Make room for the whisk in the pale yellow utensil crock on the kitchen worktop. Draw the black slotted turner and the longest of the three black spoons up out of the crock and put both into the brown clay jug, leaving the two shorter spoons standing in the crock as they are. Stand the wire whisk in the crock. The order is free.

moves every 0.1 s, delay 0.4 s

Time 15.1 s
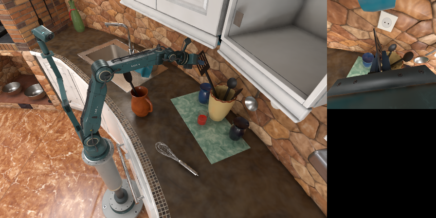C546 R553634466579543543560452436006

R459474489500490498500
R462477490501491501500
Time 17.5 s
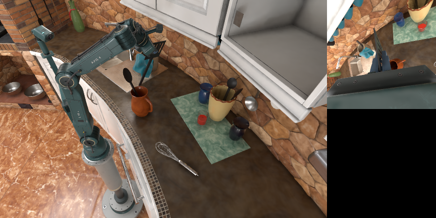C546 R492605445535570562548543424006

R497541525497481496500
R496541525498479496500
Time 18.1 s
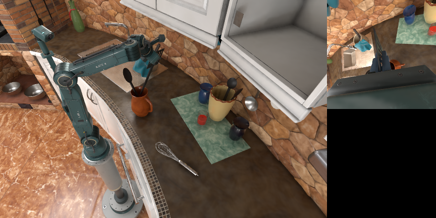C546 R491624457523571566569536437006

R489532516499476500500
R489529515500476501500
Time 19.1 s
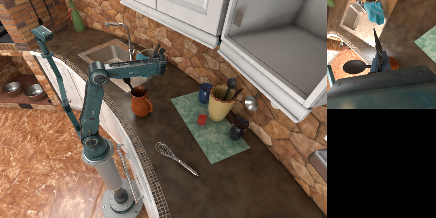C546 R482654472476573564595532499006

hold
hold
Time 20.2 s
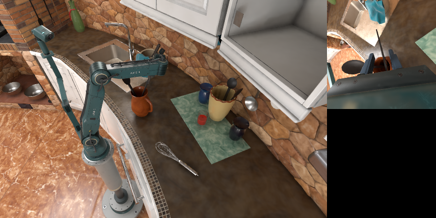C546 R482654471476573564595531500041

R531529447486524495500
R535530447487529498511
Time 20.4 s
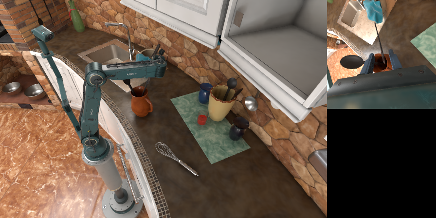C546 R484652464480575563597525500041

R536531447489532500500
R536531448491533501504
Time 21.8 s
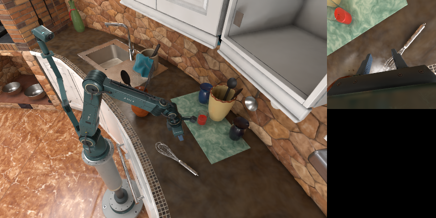C546 R525695387524596514508512401056

R508519472497521507500
R506514479498515505500
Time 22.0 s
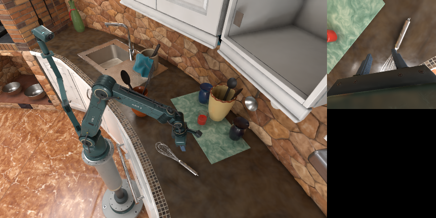C546 R530702376520598507481511402056

R504508489498509503500
hold
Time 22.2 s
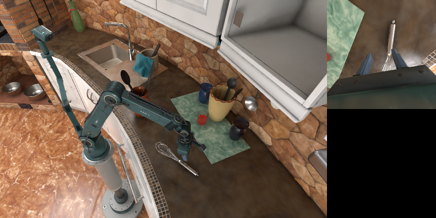C546 R533708367514599502459508409056

hold
R500500500
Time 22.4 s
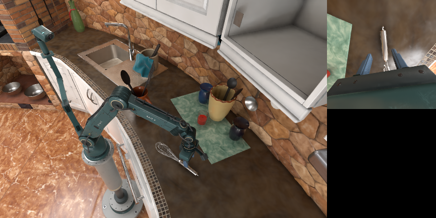C546 R535712361508600498444503417056

hold
R500505499
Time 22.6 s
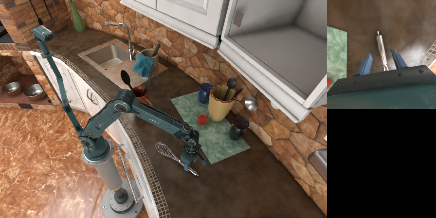C546 R536714358506600496438501422056

R501514499500499500500
R501522498
R501526498
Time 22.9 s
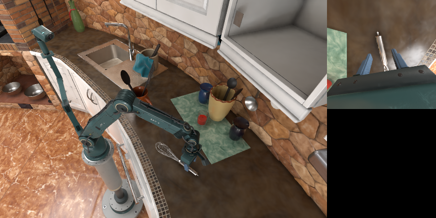C546 R536714358506600496437500422056

R501523499
R501517500
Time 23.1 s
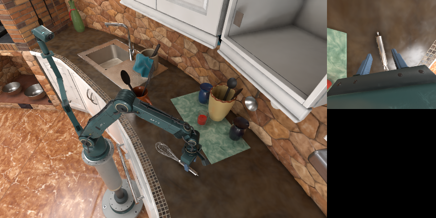C546 R536715358506600496438500422056

R501510500500500500460
R500505500500500500460
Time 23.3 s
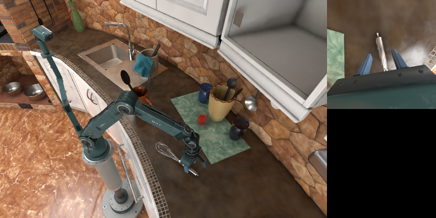C546 R536720357505600496438500421056

R500502500500500500460
hold
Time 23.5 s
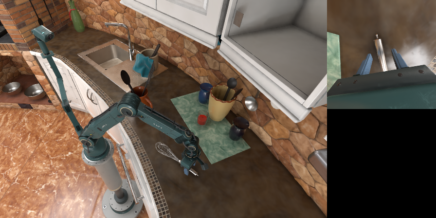C546 R536725357505600496438500421056

R500500500500500500460
R500500500500500500478
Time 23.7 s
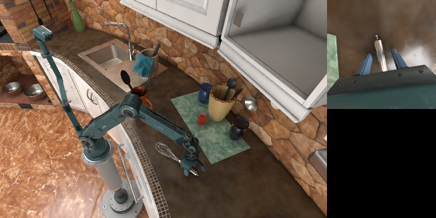C546 R536727357505600496438500421056

hold
hold
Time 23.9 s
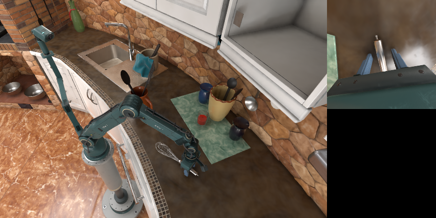C546 R536727357505600496438500421044

hold
hold
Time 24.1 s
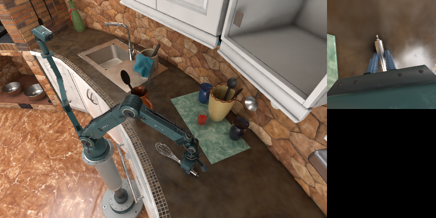C546 R536728357505600496438500421020

R505492504502502496500
R511483510504505491500
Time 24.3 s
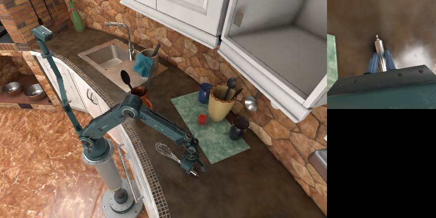C546 R536728357505600496438500421020

R517472516505508487500
R520464520507510484500
R525455525509512479500
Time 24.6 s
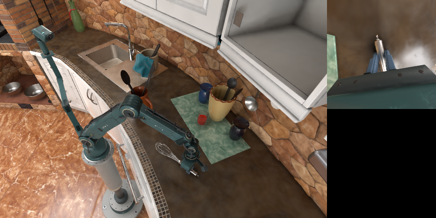C546 R536728357505600496438500421020

R529448528510512476500
R531443530510512474500
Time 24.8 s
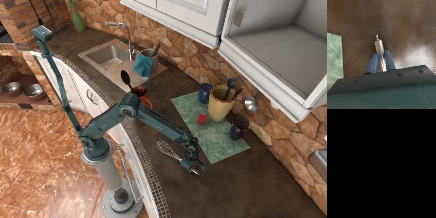C546 R539724359511599498436506423020

R532441529509511472500
R530442527508510472500
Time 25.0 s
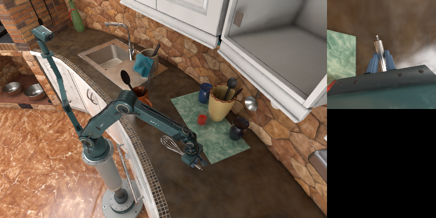C546 R543717363522597501432517429020

R530439527508509471500
R528438526507508470500
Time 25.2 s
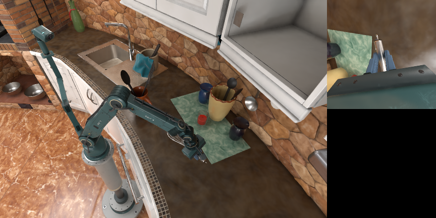C546 R549707369539592505430533437020

R527438525505507469500
R525437525502506468500
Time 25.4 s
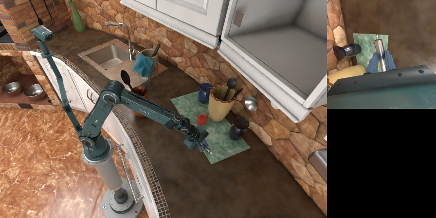C546 R555695375557582507433551445020

R524435526499506467500
R521437526495505467500
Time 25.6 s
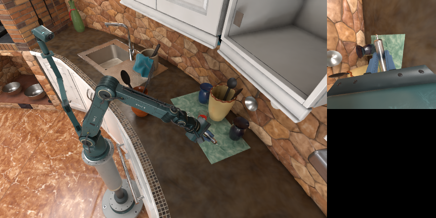C546 R561682381573568507442567453020

R518440526491504468500
R515446527486504469500
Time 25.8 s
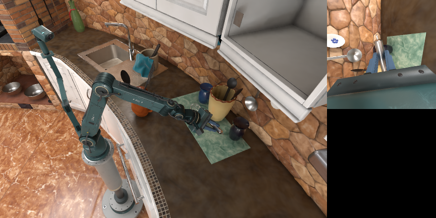C546 R567669386586551505456580459020

R511453528483503472500
R508464528482502477500
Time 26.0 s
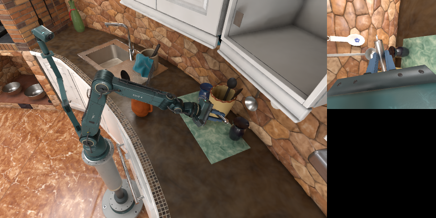C546 R572656391596529501474588460020

R505474525482501483500
R503485522484501488500
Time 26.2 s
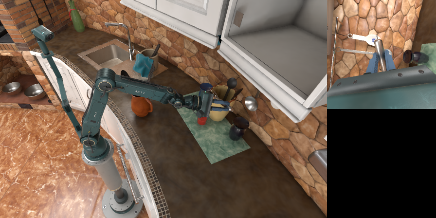C546 R576643397600506497493589456020

R502491518487500492500
R502496510493500496500
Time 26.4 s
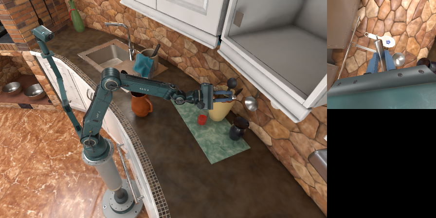C546 R578633403599485495509583445020

hold
hold
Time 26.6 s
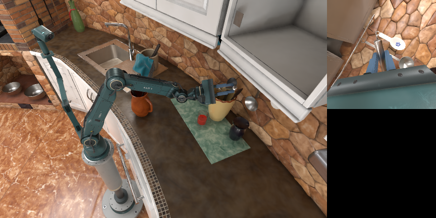C546 R579627408596472497519573435020

R500500500500500500500
hold
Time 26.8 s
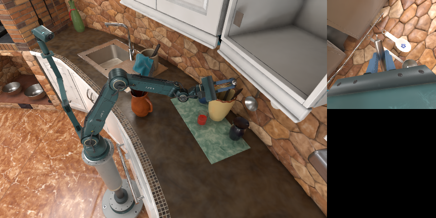C546 R580625412594466499523565428020

R501501504497499501500
R504504511492498502500
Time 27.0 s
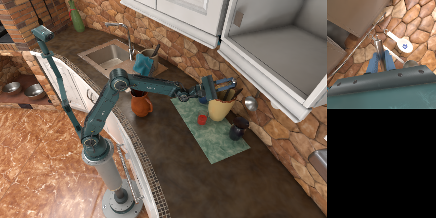C546 R580625413594465500524564427020

R509510520486496504500
R514518530481494506500
R515523534481494507500
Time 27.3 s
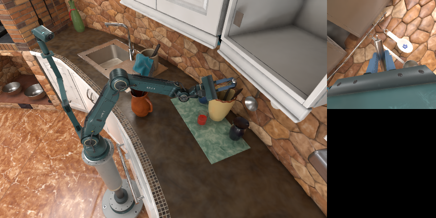C546 R580625413594465500524563426020

R513529534485495507500
R509533531487496506500
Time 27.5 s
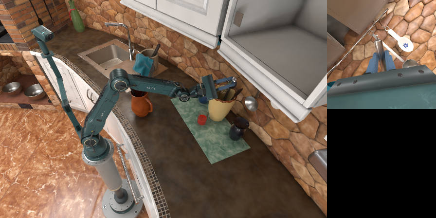C546 R581626416594467505524558422020

R506535528487498504500
R503535527486500501500
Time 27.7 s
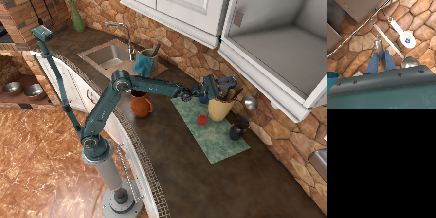C546 R584630423595473513525547416020

R499535527486500499500
R494535526486500496500
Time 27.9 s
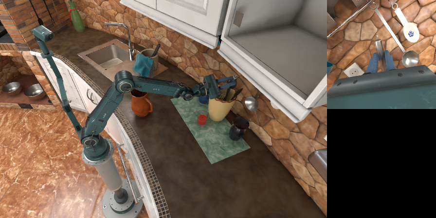C546 R587636430596479518526540412020

R490533524486500494500
R486530522488500491500
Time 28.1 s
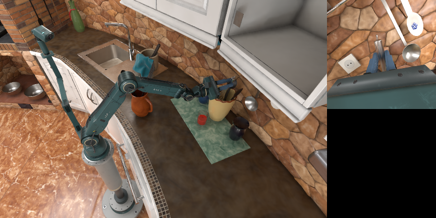C546 R588644435596483521526532409020

R483527520489500489500
R482524516492501488500
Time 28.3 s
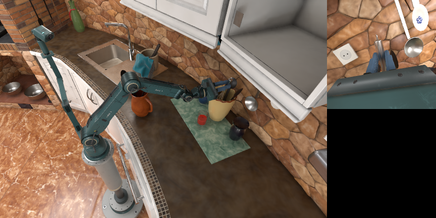C546 R587651441596484523526522406020

R484518511495503487500
R487513507497503488500
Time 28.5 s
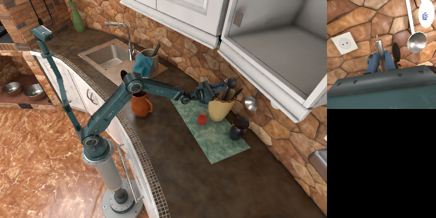C546 R585658446595481524527511404020

R490507505498502491500
R494506504499501495500
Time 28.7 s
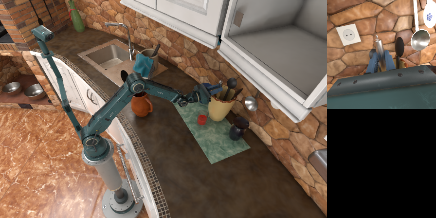C546 R581663450593475526527501404020

R497505502
R500504500501500501535
